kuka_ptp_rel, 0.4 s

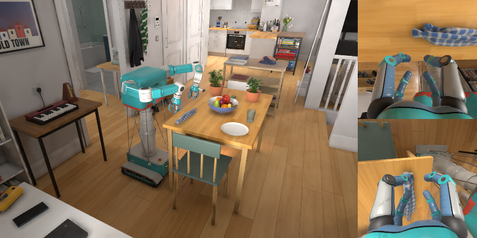R joints 92 49 -74 102 109 -93 -64, 412 -143 139, -22 -1 -97, -70 70 16, 41, tips 0 -27 123, 27 0 123, 0 27 123, -27 0 123. L joints 90 58 -75 106 -71 92 23, 409 192 139, -22 -1 -97, 71 -69 -15, 40, tips 0 27 123, 27 0 123, 0 -27 123, -27 0 123. Torso joints 331. Base. Camera 1305 -1604 931, -45 77 -45, 87 50 -1

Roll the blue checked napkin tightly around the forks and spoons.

R: PTP_REL {A1 3.31, A2 13.24, A3 5.20, A4 18.92, A5 -2.23, A6 1.20, A7 7.83}
R: GRIP(40.5)
L: PTP_REL {A1 3.41, A2 14.01, A3 5.15, A4 17.81, A5 -1.87, A6 -1.29, A7 6.09}
L: GRIP(40.3)
